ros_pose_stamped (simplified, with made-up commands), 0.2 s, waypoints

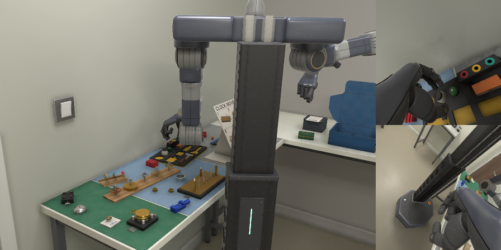R 346 -327 300, 0 0 -100, -88 47 0, 8, tips 17 31 107, 18 63 108, 6 43 74, -10 41 66, -22 39 60. L 436 297 88, 0 0 -100, -32 -95 0, 36, tips 15 -21 124, 24 -72 125, 7 -72 125, -10 -41 66, -21 -39 60. Base. Camera -1199 204 666, 95 1 -30, 2 -100 2
right_pose: {position: {x: 0.3464, y: -0.3270, z: 0.3005}, orientation: {x: -0.515, y: 0.857, z: -0.001, w: 0.001}}
right_gripper: {position: 0.0076}
right_thumb: {thumb_x: 0.0173, thumb_y: 0.0308, thumb_z: 0.1065}
right_index: {index_x: 0.0176, index_y: 0.0634, index_z: 0.1083}
right_middle: {middle_x: 0.0064, middle_y: 0.0434, middle_z: 0.0738}
right_ring: {ring_x: -0.0099, ring_y: 0.0406, ring_z: 0.0658}
right_little: {little_x: -0.0215, little_y: 0.0393, little_z: 0.0596}
left_pose: {position: {x: 0.4356, y: 0.2965, z: 0.0881}, orientation: {x: -0.987, y: 0.163, z: 0.001, w: 0.001}}
left_gripper: {position: 0.0358}
left_thumb: {thumb_x: 0.0150, thumb_y: -0.0211, thumb_z: 0.1242}
left_index: {index_x: 0.0240, index_y: -0.0718, index_z: 0.1253}
left_middle: {middle_x: 0.0068, middle_y: -0.0719, middle_z: 0.1252}
left_ring: {ring_x: -0.0100, ring_y: -0.0406, ring_z: 0.0664}
left_little: {little_x: -0.0215, little_y: -0.0387, little_z: 0.0597}
base: {forward: 0.0000, left: 0.0000, turn_left: 0.000}

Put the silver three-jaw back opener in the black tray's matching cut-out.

right_pose: {position: {x: 0.3464, y: -0.3267, z: 0.3006}, orientation: {x: -0.516, y: 0.857, z: 0.001, w: 0.004}}
right_gripper: {position: 0.0077}
right_thumb: {thumb_x: 0.0173, thumb_y: 0.0307, thumb_z: 0.1066}
right_index: {index_x: 0.0172, index_y: 0.0632, index_z: 0.1082}
right_middle: {middle_x: 0.0063, middle_y: 0.0435, middle_z: 0.0740}
right_little: {little_x: -0.0213, little_y: 0.0393, little_z: 0.0597}
left_pose: {position: {x: 0.4359, y: 0.2972, z: 0.0879}, orientation: {x: -0.986, y: 0.165, z: 0.000, w: 0.001}}
left_gripper: {position: 0.0438}
left_thumb: {thumb_x: 0.0150, thumb_y: -0.0101, thumb_z: 0.1262}
left_index: {index_x: 0.0220, index_y: -0.0858, index_z: 0.1273}
left_middle: {middle_x: 0.0048, middle_y: -0.0569, middle_z: 0.1152}
left_little: {little_x: -0.0212, little_y: -0.0387, little_z: 0.0597}
